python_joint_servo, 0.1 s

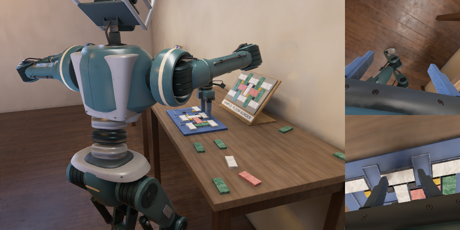R joints 99 31 -114 93 -84 71 103, 489 -144 45, 1 -1 -100, -70 -72 0, 60. L joints 131 99 -118 127 -87 104 -90, 293 412 151, 0 0 -100, 86 -50 0, 110. Torso joints 400. Base. Camera -614 -585 485, 81 47 -36, 49 -87 -3
right.servo_j([1.727, 0.548, -1.985, 1.623, -1.466, 1.240, 1.805])
right.gripper.move(0.060)
left.servo_j([2.283, 1.736, -2.052, 2.223, -1.525, 1.816, -1.579])
left.gripper.move(0.110)
torso.move(0.400)
base.move(0.000, 0.000, 0.000)

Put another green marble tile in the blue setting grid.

right.servo_j([1.780, 0.681, -2.027, 1.717, -1.469, 1.234, 1.716])
right.gripper.move(0.041)
left.servo_j([2.285, 1.736, -2.050, 2.223, -1.523, 1.818, -1.578])
torso.move(0.399)
